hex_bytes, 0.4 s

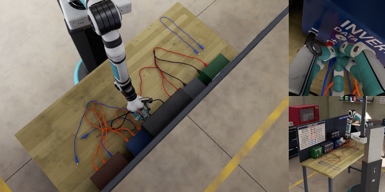R 47 1241 275, 45 71 -54, -87 22 -44, 4, tips 0 -8 143, 9 -3 144, 4 6 143, -5 13 145, -11 -8 145. Base. Camera 1351, 4 95 31, 100 -4 0

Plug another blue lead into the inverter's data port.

8417E184B800800800FFF800800800800800800800800800800800800800800800800800800
